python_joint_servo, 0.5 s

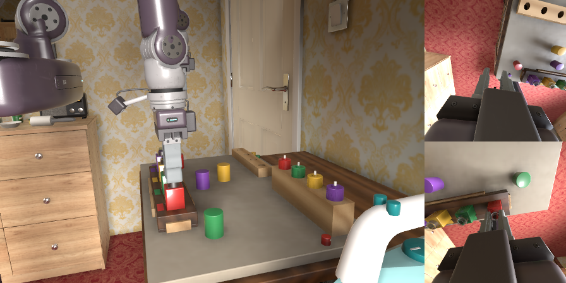R joints -15 19 51 107 -4 4 18, 317 -121 113, 0 0 -100, 0 -100 0, 17. L joints 21 23 22 104 0 31 -21, 408 320 228, 1 0 -100, -1 -100 0, 27. Torso joints 809. Base. Camera 262 -658 291, 23 95 -22, 97 -25 -4
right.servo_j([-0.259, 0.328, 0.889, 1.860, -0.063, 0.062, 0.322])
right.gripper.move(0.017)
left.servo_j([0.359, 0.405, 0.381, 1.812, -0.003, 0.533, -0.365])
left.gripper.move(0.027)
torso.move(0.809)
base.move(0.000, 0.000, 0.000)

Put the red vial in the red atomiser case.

right.servo_j([-0.255, 0.301, 0.928, 1.841, 0.033, 0.063, 0.222])
right.gripper.move(0.038)
left.servo_j([0.358, 0.414, 0.358, 1.827, -0.003, 0.532, -0.364])
torso.move(0.808)
